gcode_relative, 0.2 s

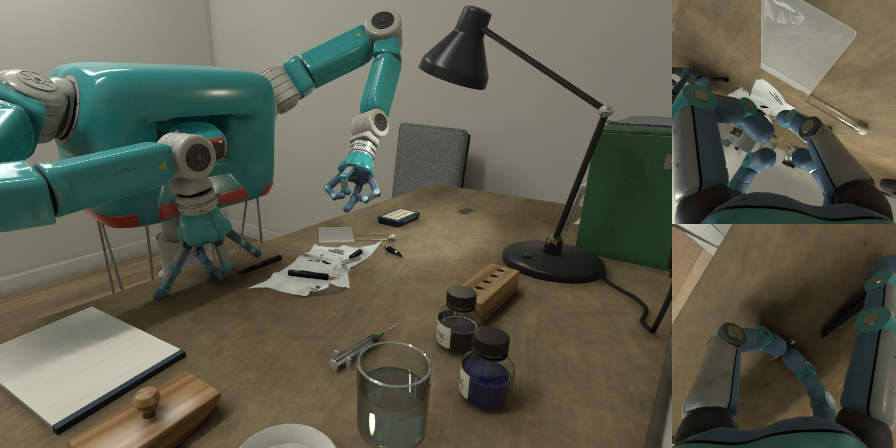R 330 -126 4, 1 15 -99, 100 -5 0, 1, tips 0 -7 111, 87 0 116, 0 8 111, -102 0 103. L 359 191 65, 21 -64 -74, -22 71 -67, 6, tips 0 0 123, 20 0 91, 0 -19 91, -19 0 91. Camera 930 -500 315, -63 72 -31, 75 66 -1

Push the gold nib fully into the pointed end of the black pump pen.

T1 G91 G1 X-0.1 Y4.3 Z-2.3 A0.6 B0.0 C0.0 S0.0
T1 M100 (ring) -1.2 0.0 -2.3
T2 G91 G1 X0.0 Y0.0 Z0.0 A0.0 B0.0 C0.0 S6.1
